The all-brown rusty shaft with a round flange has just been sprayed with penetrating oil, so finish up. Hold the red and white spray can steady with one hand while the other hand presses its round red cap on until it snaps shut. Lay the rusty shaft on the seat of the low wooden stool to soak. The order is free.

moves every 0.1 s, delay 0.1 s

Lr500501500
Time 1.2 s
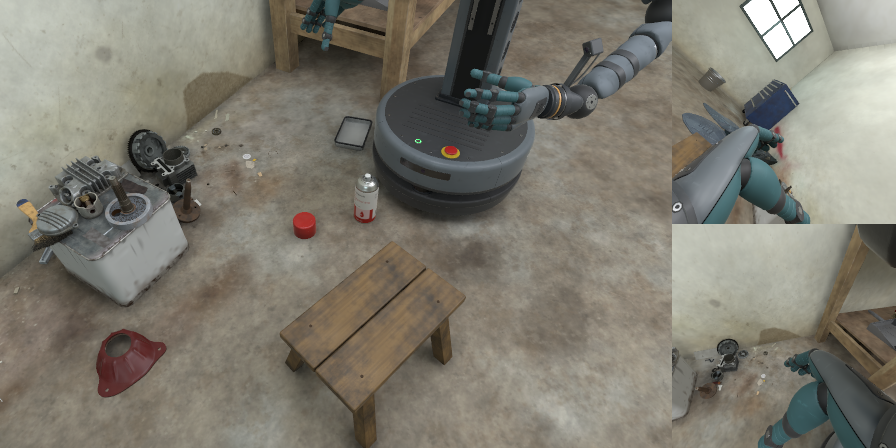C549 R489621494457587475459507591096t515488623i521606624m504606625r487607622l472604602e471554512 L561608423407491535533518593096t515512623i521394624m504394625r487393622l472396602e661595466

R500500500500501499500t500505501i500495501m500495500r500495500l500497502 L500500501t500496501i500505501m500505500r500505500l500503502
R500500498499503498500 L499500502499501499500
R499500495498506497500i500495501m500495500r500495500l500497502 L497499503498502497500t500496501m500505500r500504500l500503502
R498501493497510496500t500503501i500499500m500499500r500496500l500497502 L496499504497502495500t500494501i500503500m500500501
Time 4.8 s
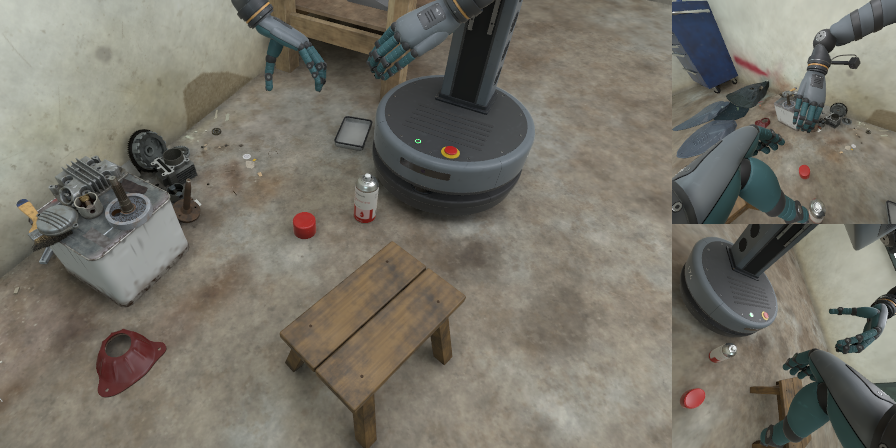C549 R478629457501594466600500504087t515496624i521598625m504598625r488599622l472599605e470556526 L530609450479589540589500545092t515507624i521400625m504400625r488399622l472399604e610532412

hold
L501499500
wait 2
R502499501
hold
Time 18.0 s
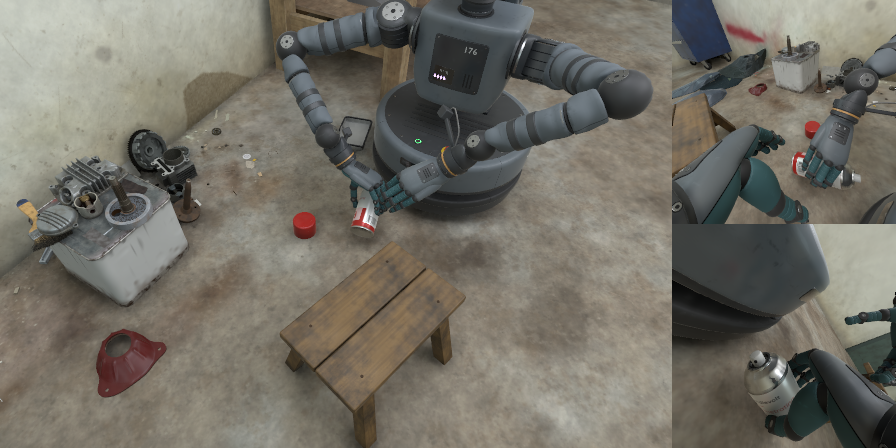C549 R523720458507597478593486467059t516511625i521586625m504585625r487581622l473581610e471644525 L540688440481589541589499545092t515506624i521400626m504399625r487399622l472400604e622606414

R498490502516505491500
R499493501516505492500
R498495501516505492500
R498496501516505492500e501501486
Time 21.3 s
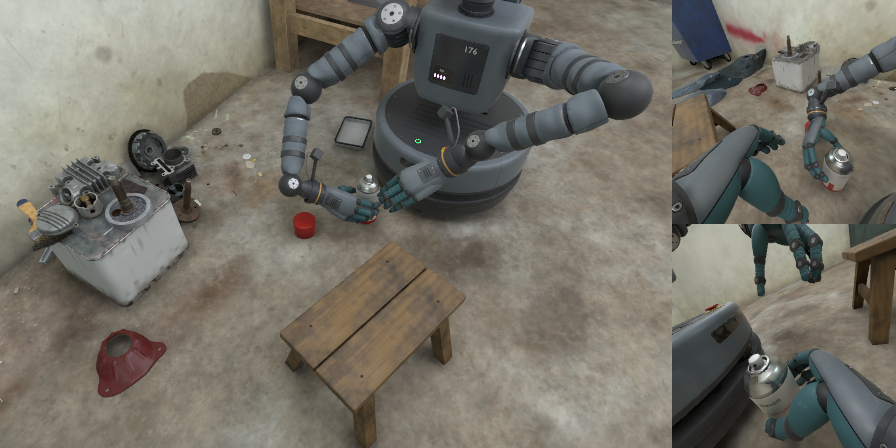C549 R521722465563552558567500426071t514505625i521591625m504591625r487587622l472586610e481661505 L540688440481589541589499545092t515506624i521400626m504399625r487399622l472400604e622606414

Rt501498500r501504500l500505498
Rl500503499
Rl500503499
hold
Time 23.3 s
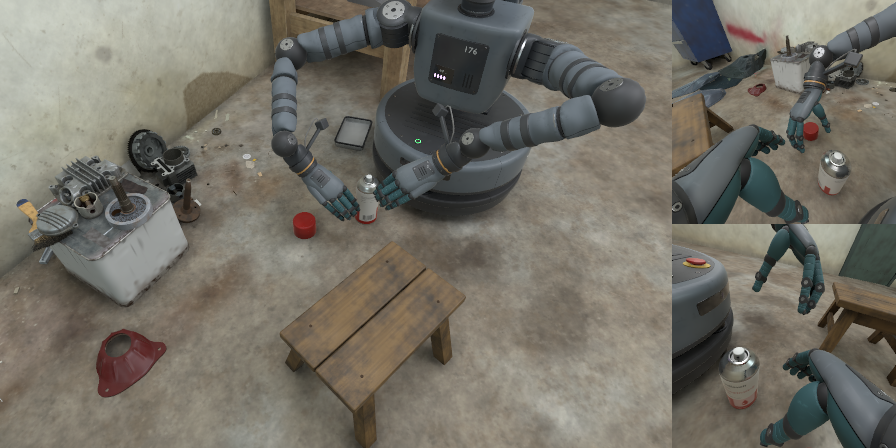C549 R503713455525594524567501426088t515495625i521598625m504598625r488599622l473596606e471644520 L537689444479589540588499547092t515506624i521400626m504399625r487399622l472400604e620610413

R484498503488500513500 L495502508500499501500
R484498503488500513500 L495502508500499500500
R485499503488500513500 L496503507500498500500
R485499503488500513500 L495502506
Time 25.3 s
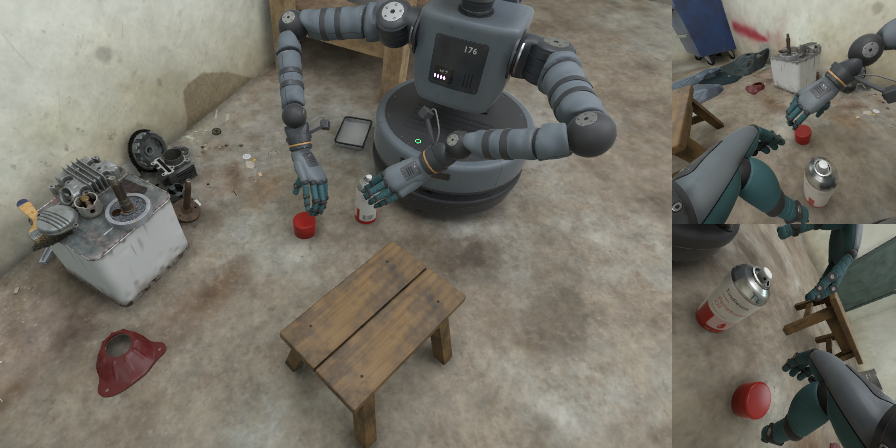C549 R481717456475594477567500425082t515499625i521595626m504596626r488595622l472594607e472638540 L531698452472584547586500551092t515506624i521400626m504399625r487399622l472400604e616628410

R498521496t500506501i499496501m500498500r500498500l500501500e499510487 L497532507513500508500
R497522497501500501500t500497499i500501499m500498500r500499500e500512489 L495533509513500508500
R497524498t500501500i500500499m500499500r500498500e500512488 L494532511513500508500t500497500i500501499m500503500r500503500l500498499
R498521498t500511500i500495500m500496500e501512490 L492528514512499507500t500494500i500503499m500505500r500505500l500502501
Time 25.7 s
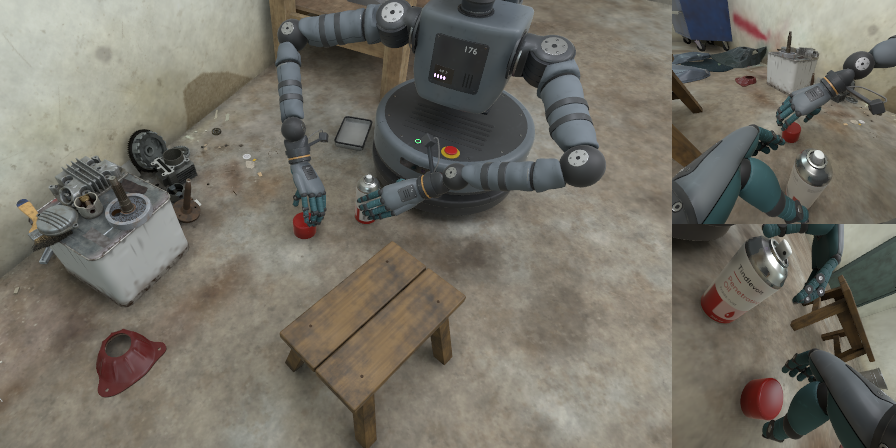C549 R480727454474594478567501425077t515501625i521593625m504593625r488594622l472595607e472643534 L528712457463569562586500551090t515506624i521400626m504400625r487399622l472399604e622651415

R499516499t500501500i500499500m500499500l500499500e501509492 L492523516510499506500i500503499m500505500r500505500l500505503
R500512499t500507500i500495501m500497500 L492516516507499505500t500499500i499500500m500501500r500504500
R500508499t500494499i500502500m500501500 L493511513504499503500t500492501i500505501m500503500
R500505500l500499501 L494506509502500501500t499500500i500503500m500502500
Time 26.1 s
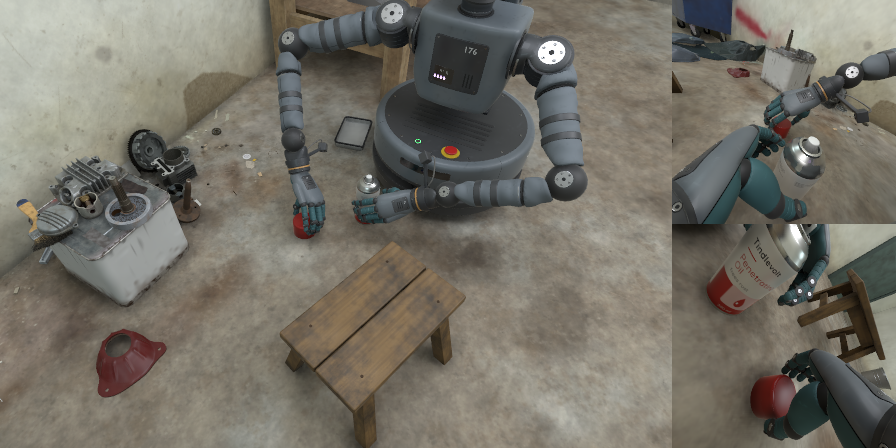C549 R480733454474594478567501425068t515507625i521589626m504591626r488593622l472594607e472646532 L524720463458559569586500552082t515500625i521403625m504404625r488405622l472404607e622666422

R499503500 L496502505
R500501500 L499500503
Rl500501500
hold
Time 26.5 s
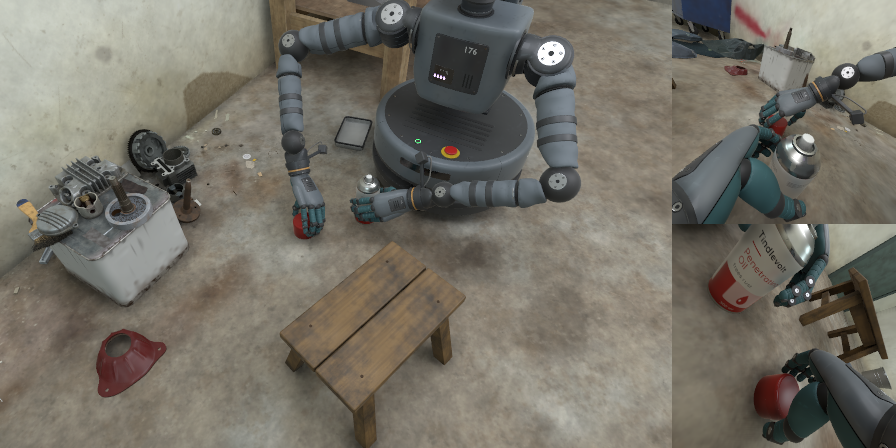C549 R480734454474594478567501425075t515502624i521592626m504592625r488593622l472593608e473647532 L523720465458558570586500551080t515501624i521406625m504406625r488405622l472404607e621667423

Rt500503500i500499500m500497500r500498500l500498501 Lt500497500i500504500m500503500r500503500l500502501
Rt500508500i500493500m500492500r500492500l500492501 Lt500492500i500510500m500508500r500508500l501507502
Rt500512500i500490500m500488500r500489500l500488501 Lt500488500i500513500m500512500r500512500l501511502
Rt500511500i500490500m500488500r500489500l500488500 Lt500489500i500513500m500512500r500512500l500510501
Rt500499500i500490500m500499500r500489500l500495500 Lt500489500i500503500m500512500r500512500l500511500
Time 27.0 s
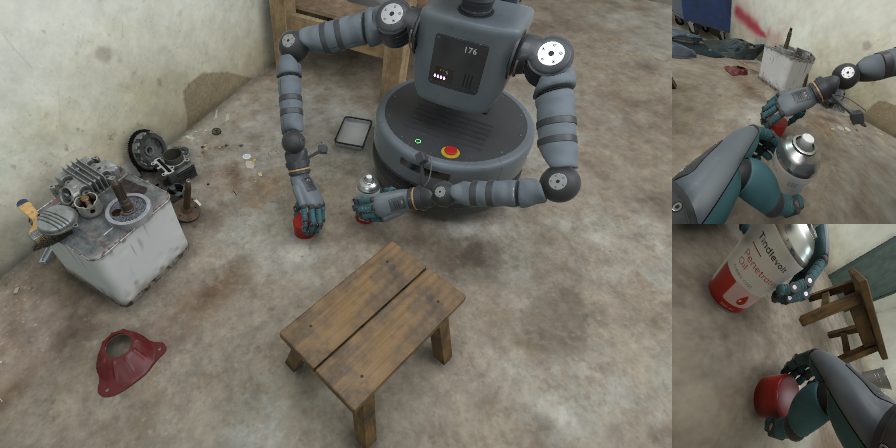C549 R480734454474594478567501425060t515508624i521584626m504584626r488582622l473581609e473647532 L523720465458558570586500551062t515493624i521416625m504416625r488417622l473415609e621667423

Rt500510499i500498499m500499499r500498500l500502500 Lt501495500i500503500m500499500r500504500l500503500
Rt501522498i500494500m500497499 Lt501483499i500508500m500501499
Rt502533495i500491499m500493499 Lt502471496i499514499m500503498
Rt502528496i500487499m500491499r500500499 Lt502470496i499516499m500506499r500502500
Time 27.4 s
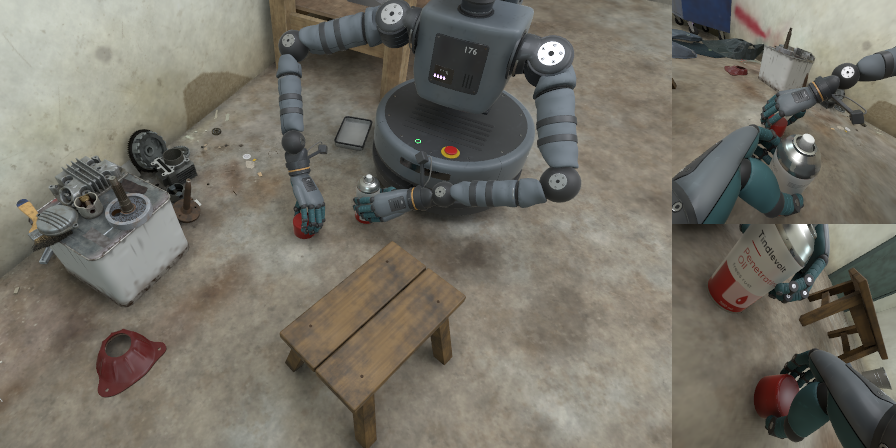C549 R480734454474594478567501425057t515512624i521585626m504585626r488581622l473583609e473647532 L523720465458558570586500551060t515491624i521416625m504416625r487420622l473418609e621667423

Rt501527495i499482498m500487498r500494499l500497500 Lt502470495i499518498m500509499r500504499l500502500
Rm501486498l500496500 Li500519498m500510499
Rt501527495 Lt501471495r500504499
Rt501527494r500495500
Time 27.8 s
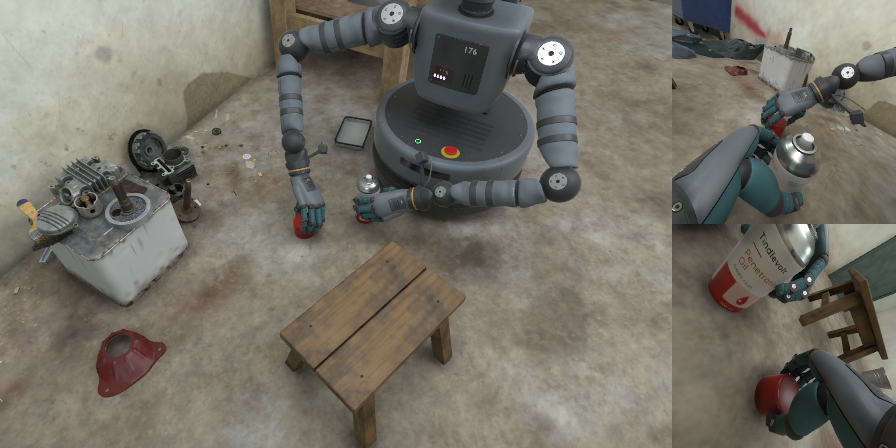C549 R480734454474594478567501425054t516513625i521582626m504583626r488578621l473579609e473647532 L523720465458558570586500551059t515491625i521416626m504417625r487422621l473420609e621667423

hold
R501495501500498500500
R501490501500495500500t501528494m500489498r500495499
R502483501500492500500
R504477502500488500500
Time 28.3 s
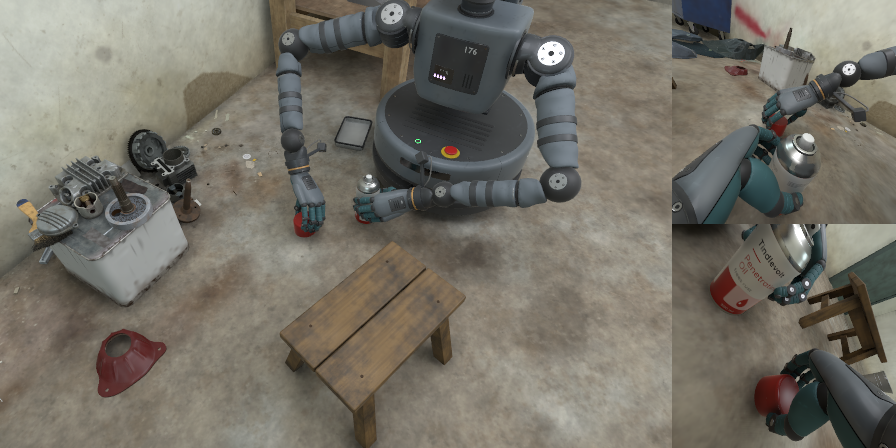C549 R480731454475594476570501429054t516513624i520582626m504582626r487577622l473579609e472645533 L523720465458558570586500551059t515491625i521416626m504417625r487422621l473420609e621667423

R506471502500484500500
R508467503500482500500
R510466504500482500500
R512467504500482500500
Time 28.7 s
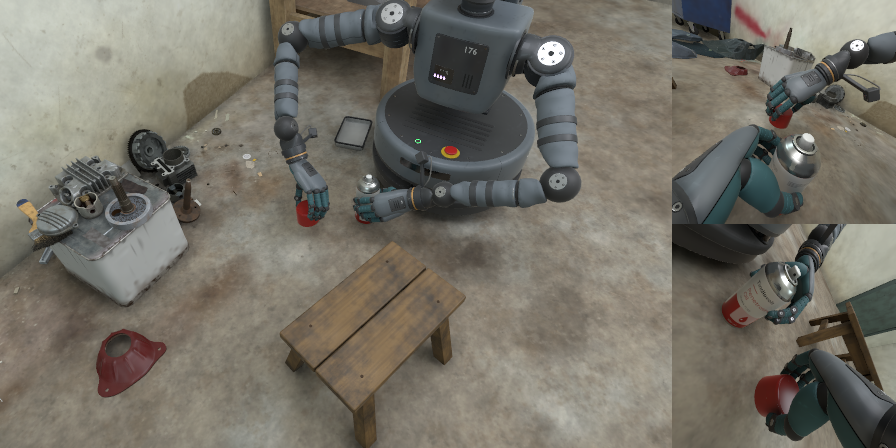C549 R484718455482594471586501448054t516513624i520582626m504582626r487577621l473579609e472641537 L523720465458558570586500551059t515491625i521416626m504417625r487422621l473420609e621667423

R514468505500482500500t499528494
R515468505500482500500
R515467505500482500500
R515468505500482500500
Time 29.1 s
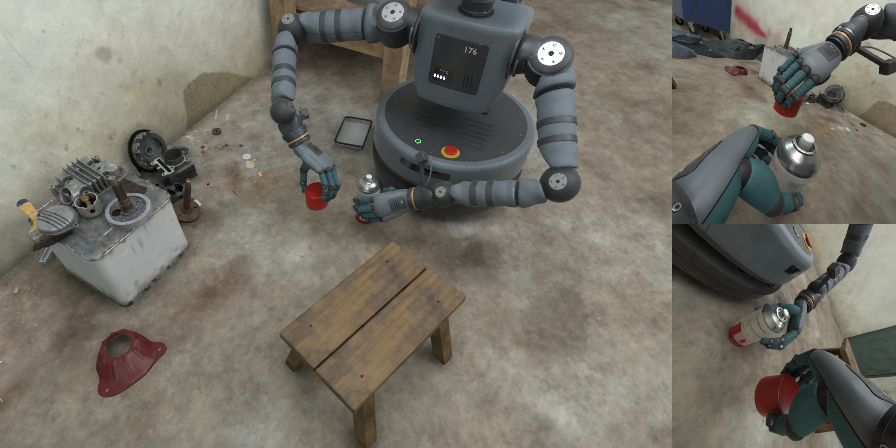C549 R490704457490594467597501474054t515513624i520582626m504582626r487577621l473579609e472637538 L523720465458558570586500551059t515491625i521416626m504417625r487422621l473420609e621667423

R516471505500482500500
R519475506500481500500 Lt500470495m501508499r501503500
R522480507501481500500e498497491
R525486507501482500500e498498490
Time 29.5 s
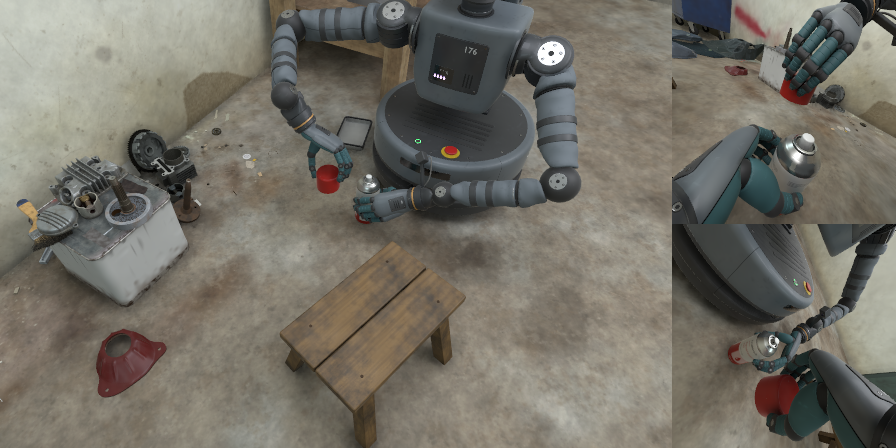C549 R498692460500594465600501503054t515513624i520582626m504582626r487577621l473579609e471635536 L523720465458558570586500551059t515491625i521416626m504417625r488422621l473420609e621667423

R525493507500484500500e498499491 L500500500500500501500
R523498507500487500500
R517499505500491500500
R511499503500494500500
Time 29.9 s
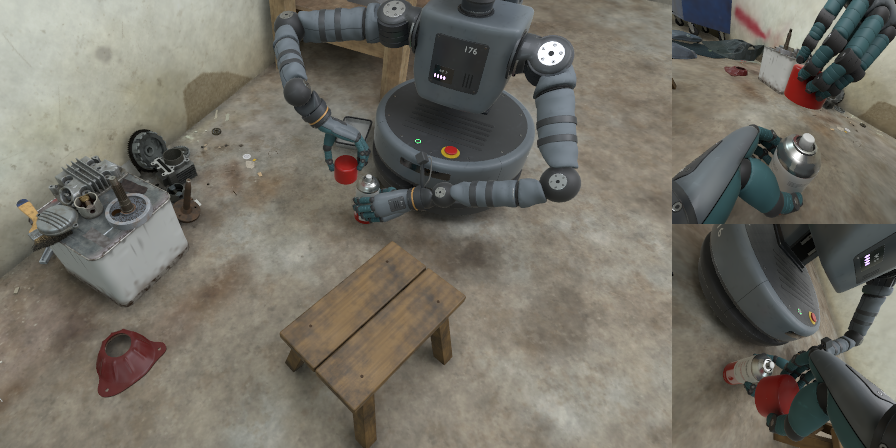C549 R509689463508594466597501525054t515513624i520582626m504582626r487577621l473579609e470636532 L523720465458558570586500551059t515491625i522416626m504416625r488421621l473420609e622667423

R506500502
hold
hold
hold
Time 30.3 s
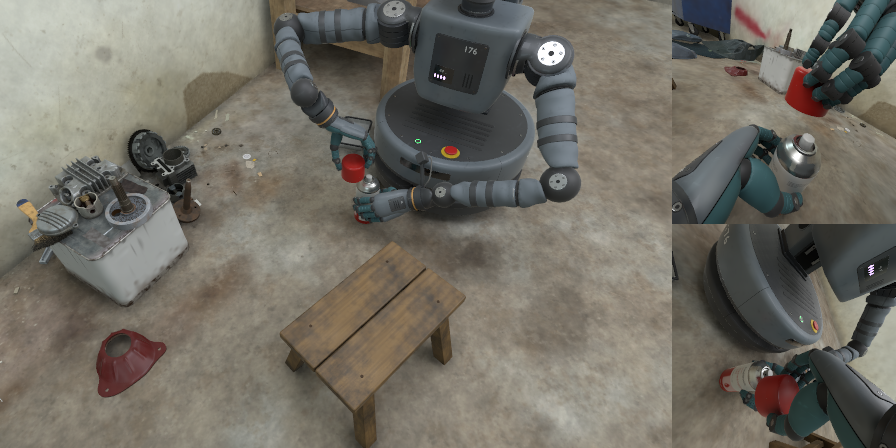C549 R511689464509594467596501529054t515513624i520582626m504582626r487577621l473579609e470636532 L523720465458558570586500551059t515491625i522416626m505416625r488421621l473420609e622667423

R505500502
R511502504
R518504506
R522507508
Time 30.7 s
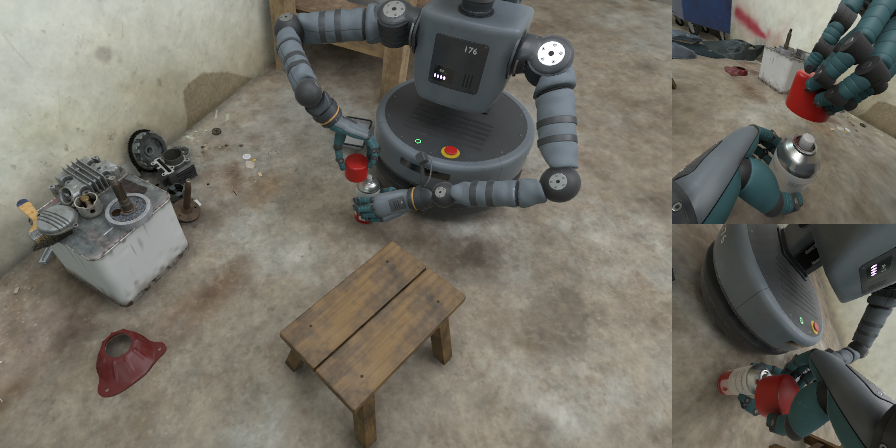C549 R515690465509594467596501529054t515513624i520582626m504582626r487577621l473579609e470636532 L523720465458558570586500551059t515491625i522416626m505416625r488421621l473420609e622667423

R520512508
R514516506
R508519503
R503519501
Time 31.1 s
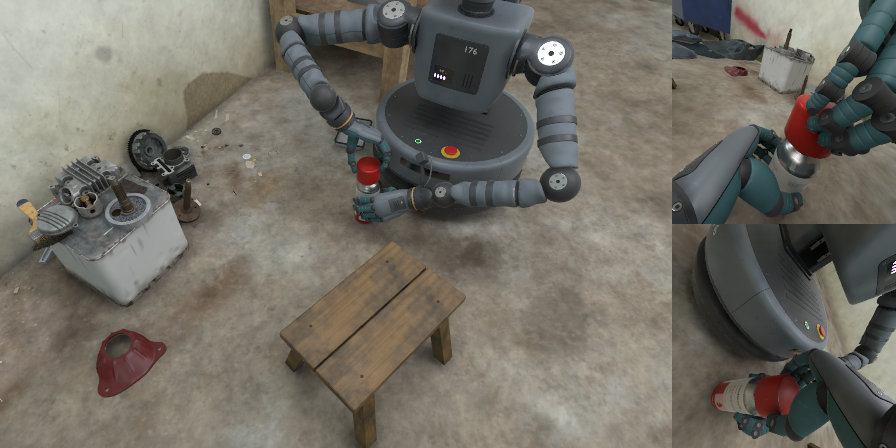C549 R522697468509594467596501529055t515512624i520582626m504582626r487577621l473579609e471639532 L523720465458558570586500551059t515491625i522416626m505416625r488421621l473420609e622667423

R500516500
R500512500
R500508500
R500508501t500531494i500485498m501489498r502496500
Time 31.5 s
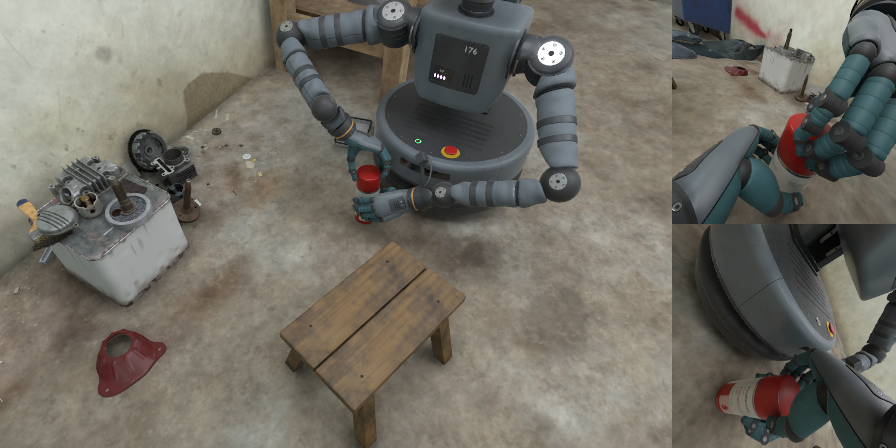C549 R522702468509594466596501529057t514510624i521582626m503583626r487577621l473579609e471640531 L523721465458558570586500552059t515490625i522416626m504416625r488421621l473420609e622667423

R499510501
R499511501t503532494m501490498r501496500
R499512501
R499512501
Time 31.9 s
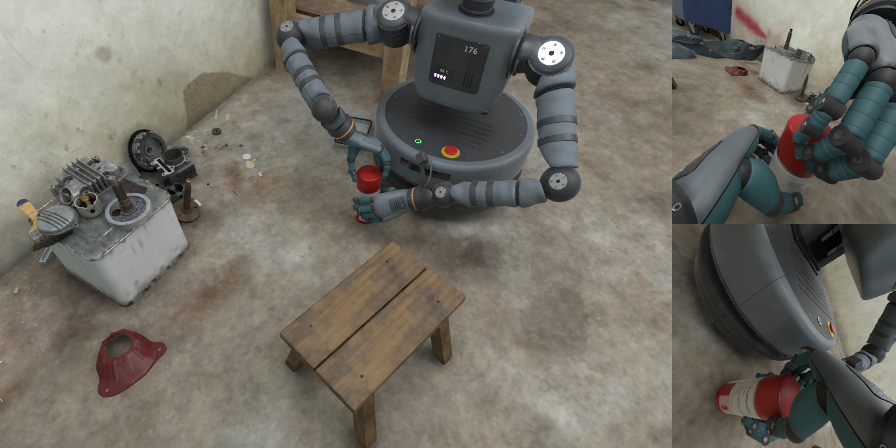C549 R522703468510593465596501528058t513510624i521582625m503583625r487578622l473579609e471641532 L523721465458558570586500552059t515491625i522416626m504416625r488421621l473420609e622667424

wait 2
R500505500501500500500 L500499501
R500500500500500500500t503525497i500489499m501492499r501497499 Lt501477497i499514499m500507499r500503500
R500500500t501508500i500496500m500497500r500499500 Lt500492500i500505500m500502500r500501500
Rt499499500i499500500m499500500r500501500l500501500 Lt500501500i500499500m500499500r500499500l500499500
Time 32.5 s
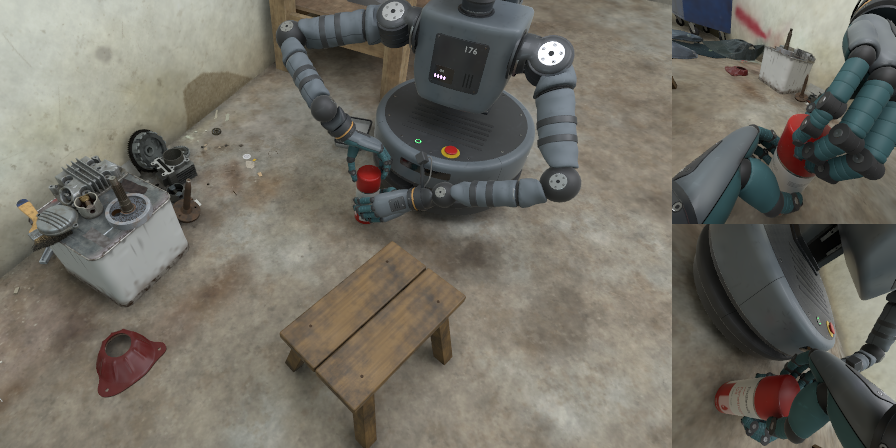C549 R522702468510593465596500528058t514509624i521582625m504583625r487578622l473579609e471641532 L523721465458558570586500552059t515491625i521416626m504416625r488421621l473420609e622667423

Rt499499500i500501500m500501500r500501500l500502500 Lt500501500i500499500m500499500l500498500
Rt499499500i500502500m500502500r500502500l500503500 Lt500502500i500498500m500498500r500498500l500497500
Rt500498500i500502500m500502500r500503500l500503500 Lt500502500i500498500m500498500r500497500l500497500
Rt500495500i500505500m500505500r500507500l500507500 Lt500505500i500496500m500495500r500493500l500494500
Rt501496500r500509500l500509500 Lt500504500i500496500m500496500r500491500l500494500
Rt501499500i500502500m501502500 Lt500502500i500498500m500498500l500493499
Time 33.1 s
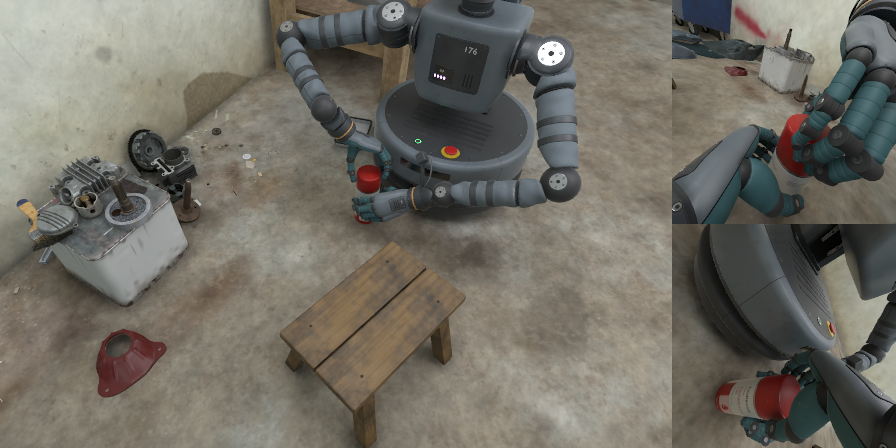C549 R522702468510593465596501528068t513504624i521587625m503588625r487584622l472586609e471641532 L523720465458558570586500551069t515496625i521411626m504411626r488415621l473414609e622667423

hold
R501498500t501499500i500503500m501502500r501504500l500503499 L500500499t500504500i500496500m500496500r500495500l499494498
R500494500t501495500i500506500m500505500r501506500l500505498 L501499497t500506500i500494500m500493500r500493500l499493498
R499488501500501500500t501505500i500496500m500497500r500497500l500496501 L503497495499500500500
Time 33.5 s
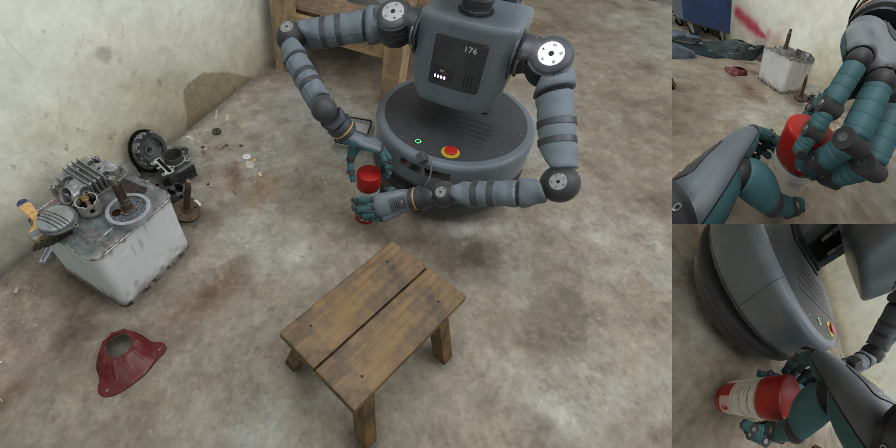C549 R522702468510593466596500528072t514503624i521590625m504590625r487591622l472592608e471640532 L523720465458558570586500551075t515499625i522408626m504408626r488408621l473407608e622667423

R499482498500503499500i500494500r500496500l500494501 L505494493498500500500
R498479493500505498500i500494500m500495500r500496500 L507493490497501500500
R496479487500508497500m500499500r500496500 L509491485497501500500
R494481481500512497500t500509500i500495500m500498500 L511489482496501500500
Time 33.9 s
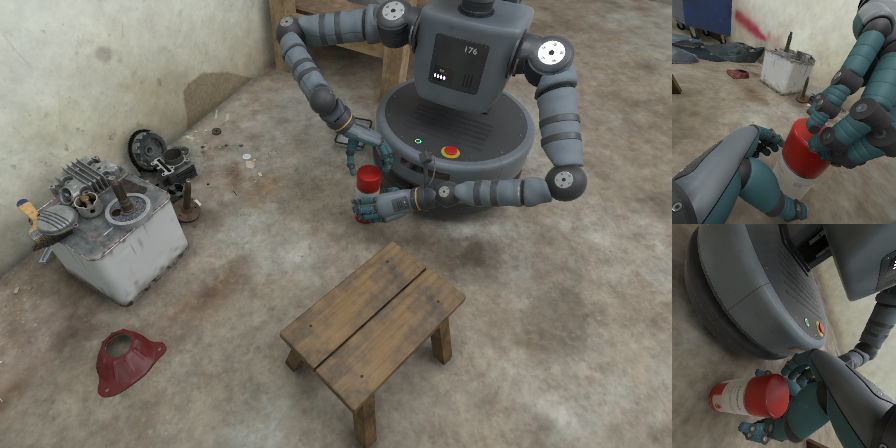C549 R521694466510593465597498523063t515508624i521586625m504587625r488588622l472587609e471638533 L526718461459560568586502551084t515503625i522404626m504403626r488403621l472404607e624662420

R493485474500515496500t500501500i500498500r500499500e498496493 L514487479495501500500
R493490470500517495500m500498500r500499500 L516487477494501500500
R493492469500517494500 L516487475494501500500
R493492470500517494500i500501500m500499500 L516487475495502500500
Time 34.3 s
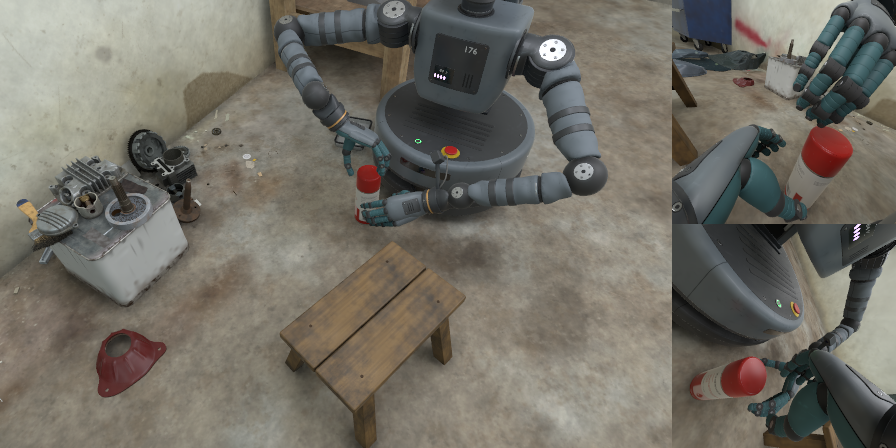C549 R518688454508593464600491499059t515510624i521583625m504585625r488586622l472587609e470638529 L532713451459566563587506549084t515503625i522404626m504403626r488403621l472404607e631652416

R491492472500518495500 L517488475495502499500
R489493476500518495500t500503500i500497500m500497500r500498500l500496500 L518488475494501499500
R485495483500517495500t500506500i500495500m500495500r500495500l500494500 L518489475494501500500
R480497491500517495500i500495500m500495500 L518489475494502500500
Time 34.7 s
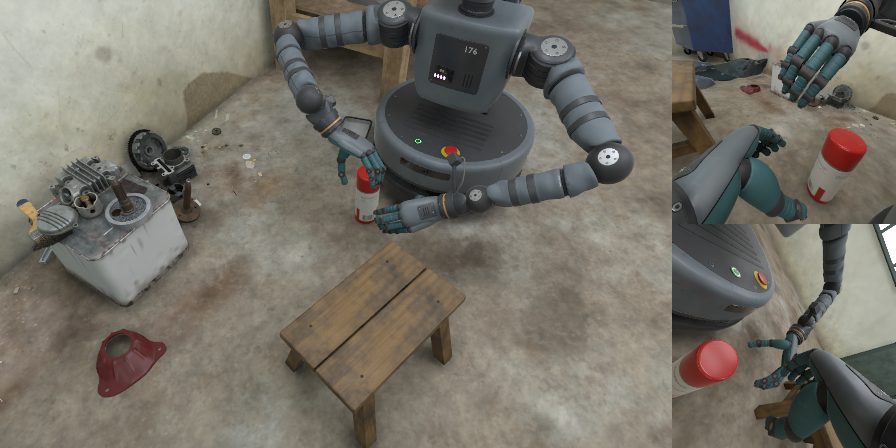C549 R514685442506592462595483473057t515511624i521583625m504583625r488584622l472584609e470638527 L540707439461571558588509547084t515503625i522404626m504403626r488403621l472404607e637642415

R475500499500518495500t500503500i500499500m500499500r500496500 L518489475494502500500
R471502505500518495500t500511499i500494499m500497499 L518489474494501500500
R469502508500517495500t500503500i500498500m500499500 L518490474494501500500
R469502509500517494500t500512499i500493500m500495500 L518489475494502500500
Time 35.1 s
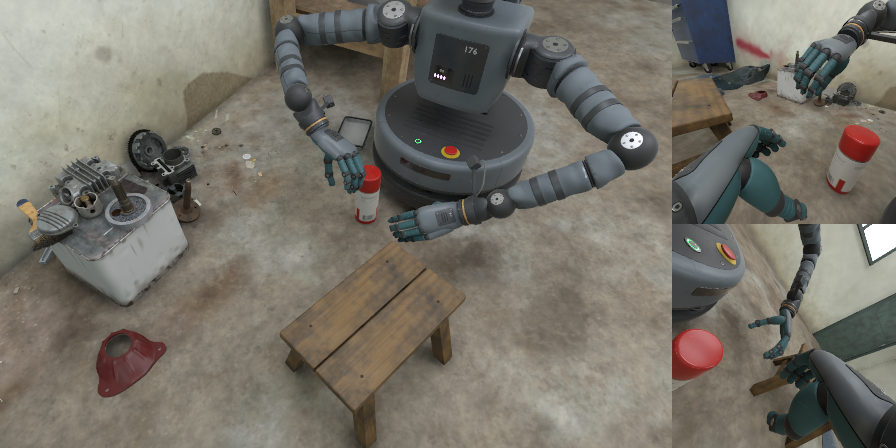C549 R502685442503592461582476448044t515519624i521577625m504579625r488580622l472581609e471636536 L548703428462576552589514544084t515503625i522404626m504403626r488403621l472404607e643633416

R469502510500517494500t500495501i500502501m500500501 L519489476494502499500
R469502510500518495500 L519490476494501499500
R468502509500518495500 L520491476494501500500
R469503509500517495500 L521492477494502500500
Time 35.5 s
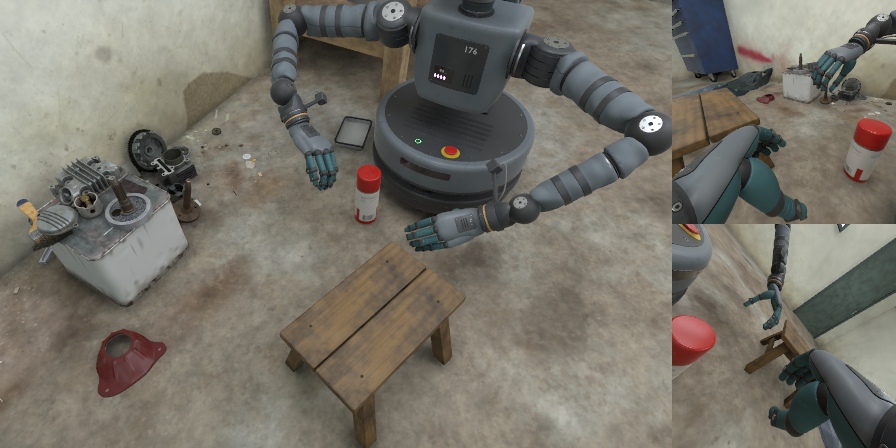C549 R487686446501592461563469428045t515517625i521577626m504578626r488580622l472581609e473634545 L557698416464581546590517541084t515503625i522404626m504403626r488403621l472404607e649627418

R469503509500517495500 L522493478494501500500e515498508
R469502509500517495500 L523494479495501500500e517503509
R469502509500517495500 L525496480495501500500e516504509
R468502509501518495500 L526497481494501499500e515503509
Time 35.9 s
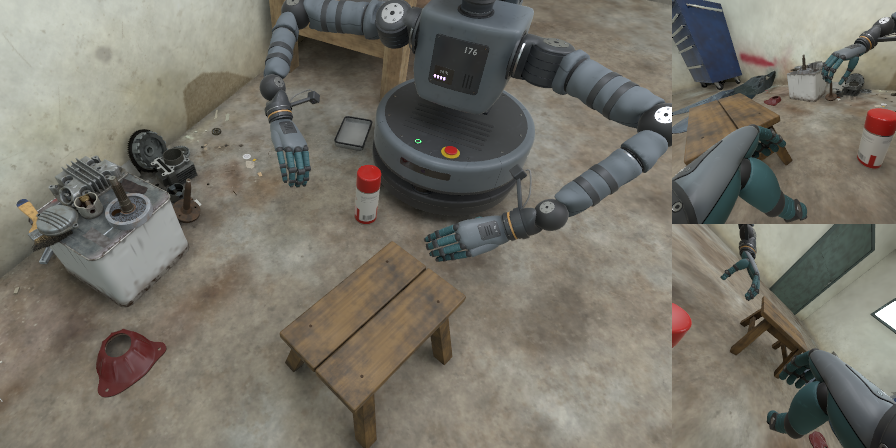C549 R473687450498592461539465415047t515516625i521578626m504579626r488580622l472581609e475631550 L567696406465585539590520538084t515503625i522404626m504403626r488403621l472404607e656627422

R469502509501518495500 L526497482494502499500e513503509
R469502509500517495500 L527497482494502500500
R469503509500517495500 L527497481494501500500
R469502510500517495500 L527498481494501500500
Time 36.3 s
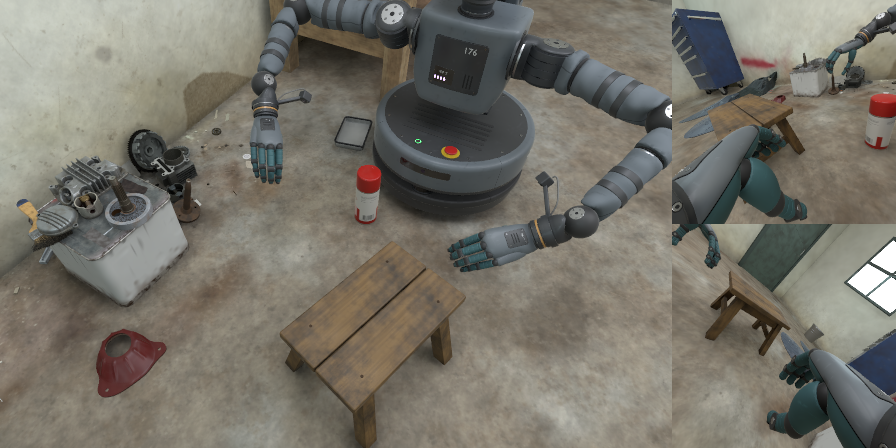C549 R459688454496593463512463408047t515516625i521578626m504579626r488580622l472581609e476630552 L579695398466588532591523534084t515503625i522404626m504403626r488403621l472404607e662628427

R469502510500517495500 L526498482494501500500
R468502509500518495500 L527498482494501500500
R468502509500518494500 L527497482494502499500
R469502509500517494500 L527498482494502499500
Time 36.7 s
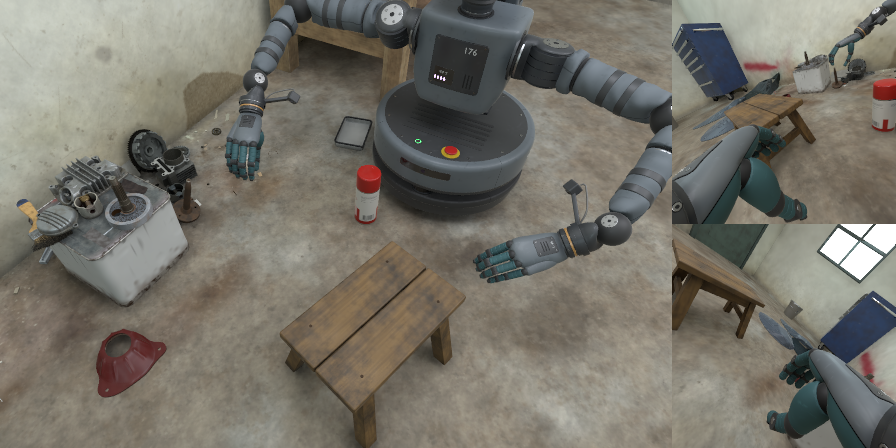C549 R445689458494593464483464408047t515516625i521578626m504579626r488580622l472581609e476630552 L591694389466591524592526530084t515503625i522404626m504403626r488403621l472404607e665629429

R469503509501517495500 L527498481494501500500
R469502509501518495500 L527498482495501500500
R468502509500518495500 L526497482494501500500
R468502509500518495500 L525497482494501500500
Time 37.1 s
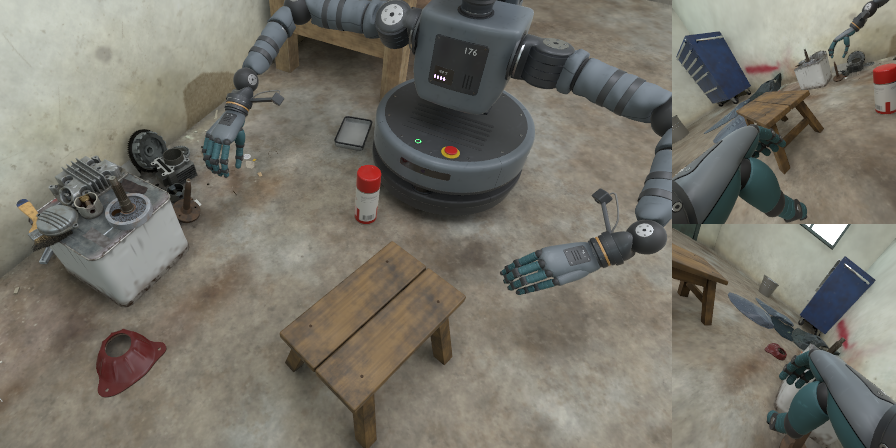C549 R431691461493594467457467416047t515516625i521578626m504579626r488580622l472581609e475631551 L603693381467593517593528525084t515503625i522404626m504403626r488403621l472404607e666629430

R468502509500518494500 L524498484495501499500
R468502509500518494500e495502490 L521499486496501499500
R468502509500518495500 L516499489496501500500
R469501509500517495500 L513499491497501500500
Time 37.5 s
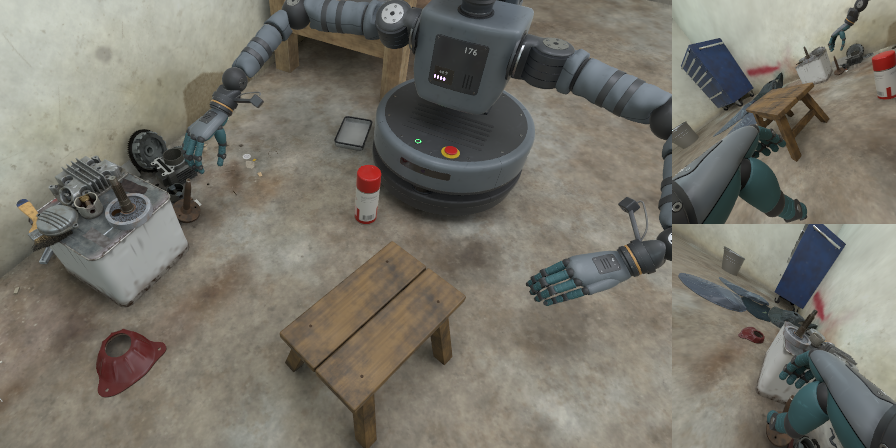C549 R416692465493595469433473431047t515516625i521578626m504579626r488580622l472581609e474632546 L613692374468594510593529522084t515503625i522404626m504403626r488403621l472404607e664629429

R473502509500515495500 L510499494498500500500
R477501507500513497500 L506499496498500500500
R483500505500509498500
R489500502500506498500
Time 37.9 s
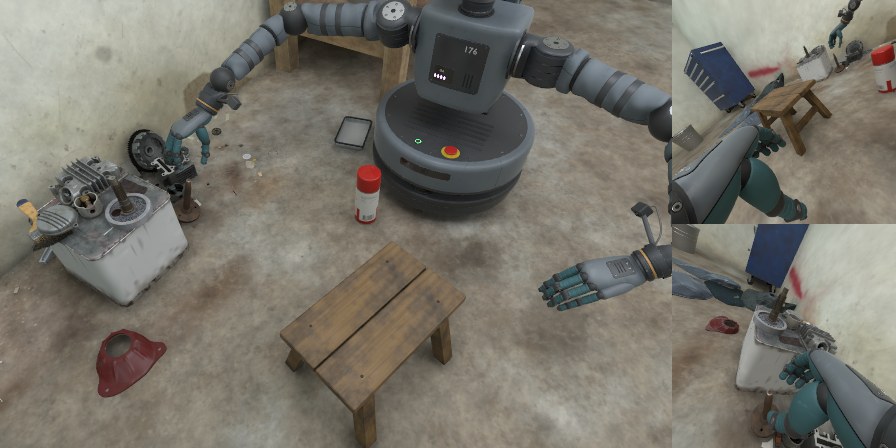C549 R405693469493595471418478447047t515516625i521578626m504579626r488580622l472581609e472634542 L617692371468594507593530521084t515503625i522404626m504403626r488403621l472404607e664630428

R495500501 L500500500
hold
R500499501
hold
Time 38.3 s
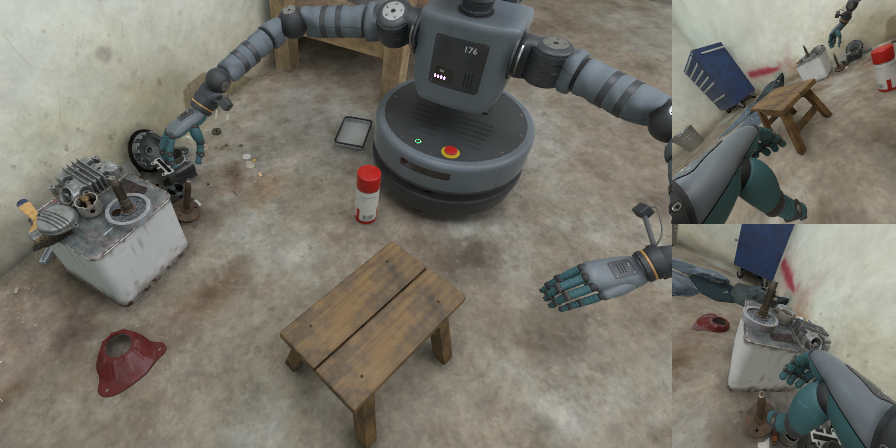C549 R403693469493596471416479450047t515516625i521578626m504579626r488580622l472581609e472635541 L617692371468594507593530520084t515503625i522404626m504403626r488403621l472404607e663630428

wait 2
Rt500499500i500502500
Rt500493501i501509501m500504500r500494498l500499500
Rt500483501i502516501m501513501r501476487l503484498
Rt500477499i502523499m502522500r502464468l506463482
Rt500479497i502516498m502523499r502468455l506460460
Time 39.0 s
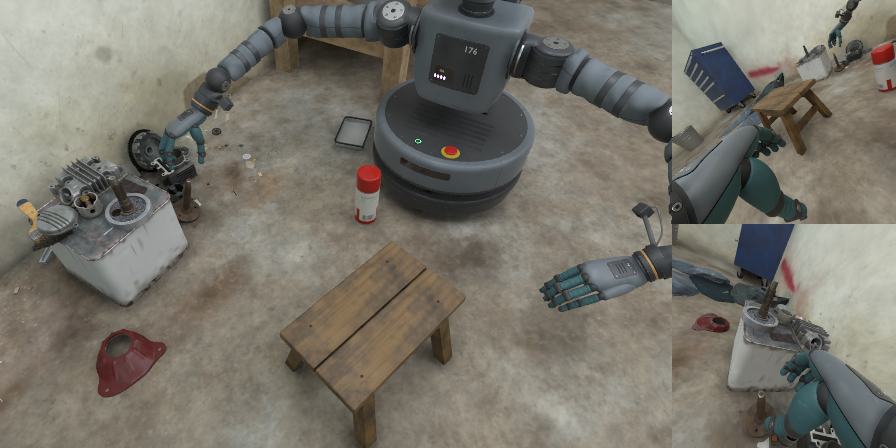C549 R403693469493596471416479450077t515500626i523595627m505591627r488555608l475562606e472635541 L617692371468594507593530520084t515503625i522404626m504403626r488403621l472404607e663630428

Ri501510498r502485459l504477456
Ri501505498l501494472
hold
Ri500501500r500500497l501500498
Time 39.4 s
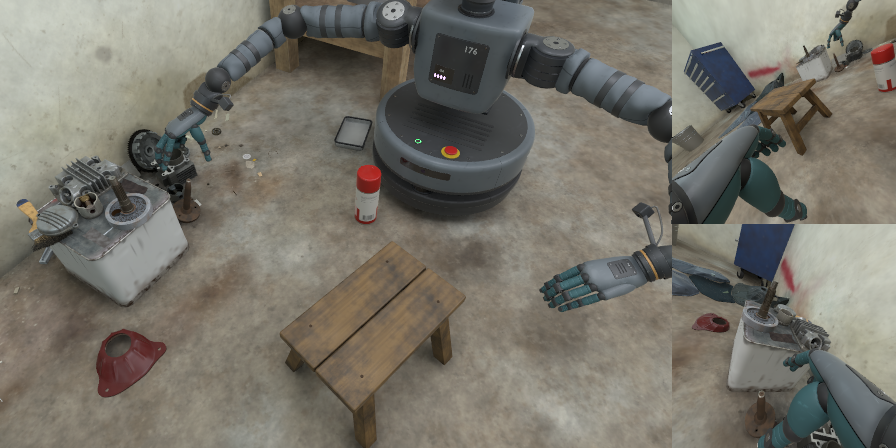C549 R403693469493596471416479450096t515488623i524603625m506606625r490540568l479538563e472635541 L617692371468594507593530520084t515503625i522404626m504403626r488403621l472404607e663630428

Rl501500498
hold
Rl500500498
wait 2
Rl500501499
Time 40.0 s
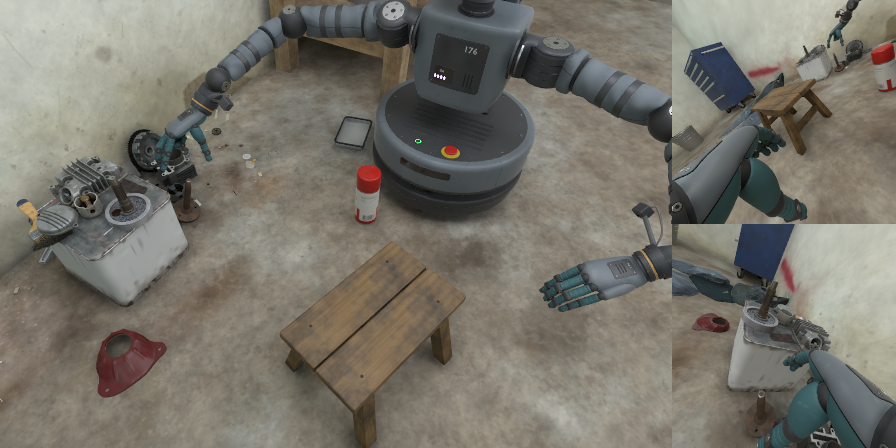C549 R403693469493596471416479450096t515488623i524606624m506606625r490540566l479539560e472635541 L617692371468594507593530520084t515503625i522404626m504403626r488403621l472404607e663630428

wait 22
R498506499t500511502i500492501m500494500
R497514498t500516502i500486501m500489500
R496524497t500517501i500486500m500487500
R494531496t500512500i500488500m500487500
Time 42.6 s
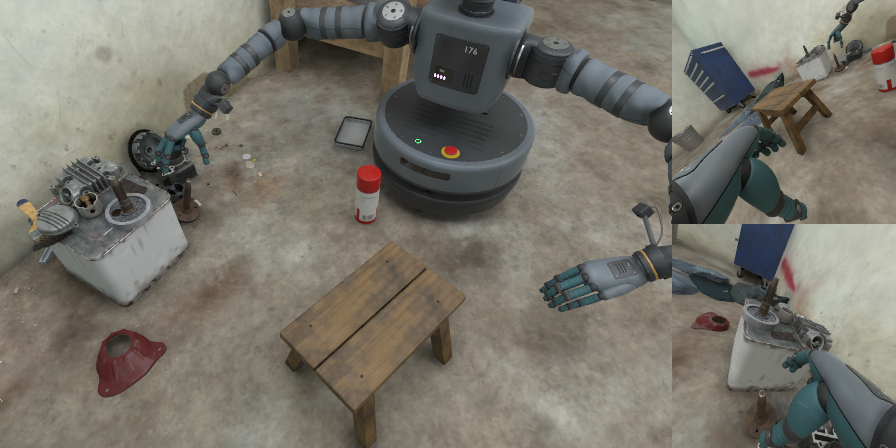C549 R402697468493596471416479450082t515499625i524595625m506598625r490540566l479539560e472638537 L617692371468594507593530520084t515503625i522404626m504403626r488403621l472404607e663630428

R494534495t500511500i500488500m500488500
R494533494t500513500i500487500m500488500
R495527495499501500500t500514500i500488500m500488500
R497520496t500511500i500489500m500488500
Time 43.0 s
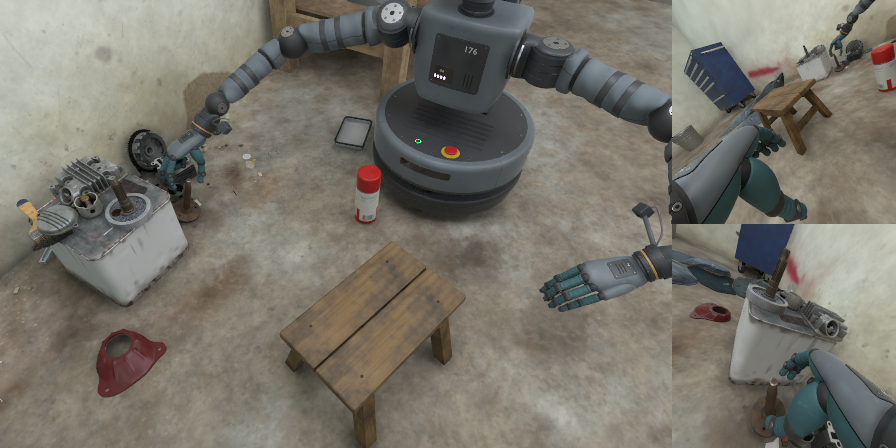C549 R399712466493595471416479450051t515514625i524579625m506583625r490540566l479539560e473648528 L617692371468594507593530520084t515503625i522404626m504403626r488403621l472404607e663630428

R499512498t500502500i500495500m500489500
R500507499t500502500i500496500m500495500
R499503500t500499500i500499500m500501500
Rt500507499i500496500m500499500r500500499l500500499
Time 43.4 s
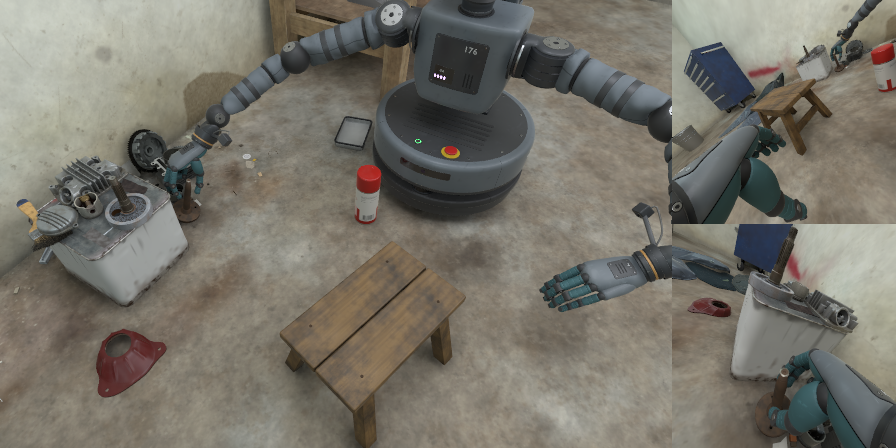C549 R399717465493595471415479451035t515521625i524572625m506572625r490540566l479539560e474652524 L617692371468594507593530520084t515503625i522404626m504403626r488403621l472404607e663630428

Rt500502500i500499500r500501500l500499500
Rt500505499i500498499m500497499r500500499l500500499
Rt501511498i499494499m500493499r500500497l500500498
Rt500504500i500496500m500496500r499500500l501500500
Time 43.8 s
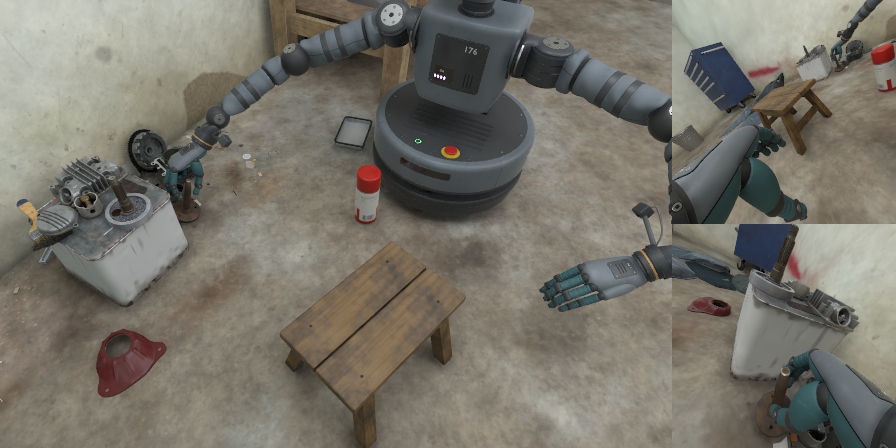C549 R399717465493595471416479451029t515525624i523569625m506570625r490540566l479539559e474652524 L617692371468594507593530520084t515503625i522404626m504403626r488403621l472404607e663630428

Rm500497501r500500501l500500501
Rt499495501i501498501m500497501
Ri500497500m500496500
R501499500i500496500m500495500
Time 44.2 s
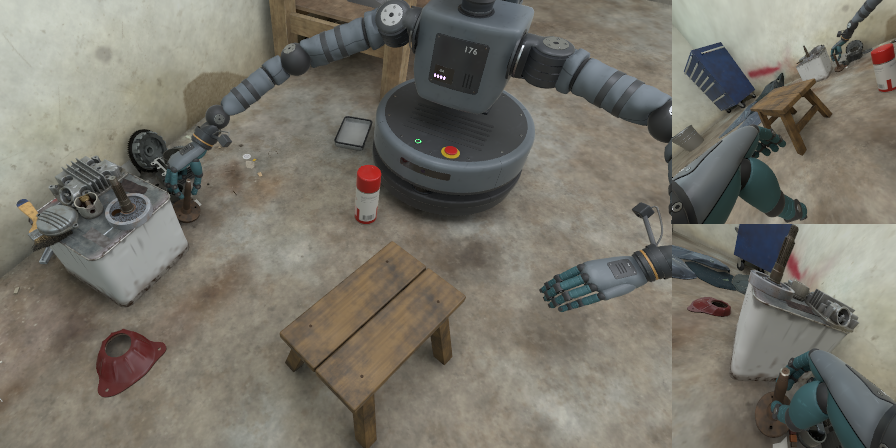C549 R399717465493595471416479451022t515527624i524565625m506565625r490540566l478539559e474652524 L617692371468594507593530520084t515503625i522404626m504403626r488403621l472404607e663630428

Ri500495500m500495500
Ri500496500m500495500
Ri500495500m500495500
Rt500505499i500498499m500498499
